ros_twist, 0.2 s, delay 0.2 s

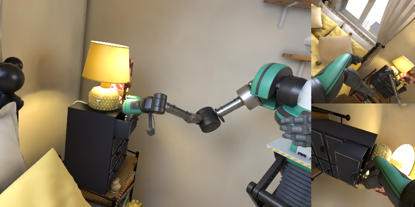R 494 -546 377, -55 -71 -44, 81 -59 -5, 0, tips 16 37 124, 16 56 125, 6 45 62, -11 42 56, -22 42 51. L 421 58 570, 4 -94 -33, -100 -5 2, 96, tips 15 12 123, 21 -106 124, 4 -106 125, -13 -107 122, -28 -104 102. Camera 1033 268 701, -61 -75 -26, -79 59 17

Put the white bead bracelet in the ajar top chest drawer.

right_twist: {linear: {x: 0.021, y: 0.019, z: 0.010}, angular: {x: 0.00, y: 0.00, z: 0.00}}
right_gripper: {position: 0.000}
right_thumb: {thumb_x: -0.001, thumb_y: -0.016, thumb_z: 0.003}
right_index: {index_x: -0.002, index_y: 0.016, index_z: 0.003}
right_middle: {middle_x: 0.000, middle_y: 0.000, middle_z: 0.000}
right_ring: {ring_x: 0.000, ring_y: 0.000, ring_z: 0.000}
right_little: {little_x: 0.000, little_y: 0.000, little_z: 0.000}
left_twist: {linear: {x: 0.000, y: 0.000, z: 0.000}, angular: {x: 0.00, y: 0.00, z: 0.00}}
left_gripper: {position: 0.096}
left_thumb: {thumb_x: 0.000, thumb_y: 0.000, thumb_z: 0.000}
left_index: {index_x: 0.000, index_y: 0.000, index_z: 0.000}
left_middle: {middle_x: 0.000, middle_y: 0.000, middle_z: 0.000}
left_ring: {ring_x: 0.000, ring_y: 0.000, ring_z: 0.000}
left_little: {little_x: 0.000, little_y: 0.000, little_z: 0.000}
